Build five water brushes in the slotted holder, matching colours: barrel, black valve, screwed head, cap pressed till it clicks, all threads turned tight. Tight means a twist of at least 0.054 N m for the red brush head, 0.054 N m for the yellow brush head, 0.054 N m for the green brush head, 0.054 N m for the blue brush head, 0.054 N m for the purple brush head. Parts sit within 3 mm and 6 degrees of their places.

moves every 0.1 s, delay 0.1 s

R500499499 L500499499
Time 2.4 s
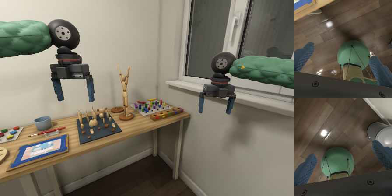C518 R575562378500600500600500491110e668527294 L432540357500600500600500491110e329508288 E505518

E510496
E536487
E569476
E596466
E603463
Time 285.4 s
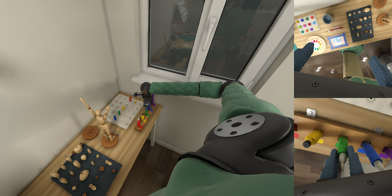C544 R497693415500600500518501598020e612608370 L362529281500600500580500560110e330497160 E463543

R500499499501557500500
R500499499500557500500
R501499499500558500500
R501499499501557500500
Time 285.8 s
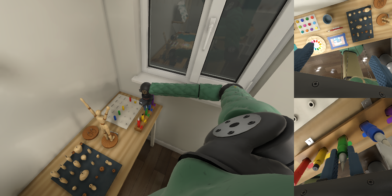C544 R497693415500600499584500555020e612612367 L362529281500600500580500560110e330497160 E463543

R500499499501557500500e495514495
R500499499500558500500
R500499499500559500500
R501499499501558500500
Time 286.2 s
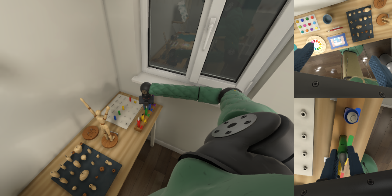C544 R497693415500600499597500477020e612617364 L362529281500600500580500560110e330497160 E463543

R501499499501557500500e493517494
R501499499500558500500
R501499499500558500500
R500499499500556500500
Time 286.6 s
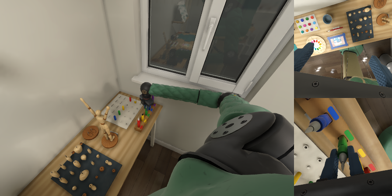C544 R498693415500600500550500414020e612623361 L362529281500600500580500560110e330497160 E463543

R500499499500546499500e490517493
R500499499500532499509
R500499499501507500500
R500498499501484500500
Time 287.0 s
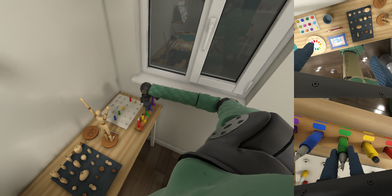C544 R497693415500600500495500400022e610628358 L362529281500600500580500560110e330497160 E463543

R501497500500462500500
R500497499500449500500
R501498499500443500500e498484513
R501498499500442500500
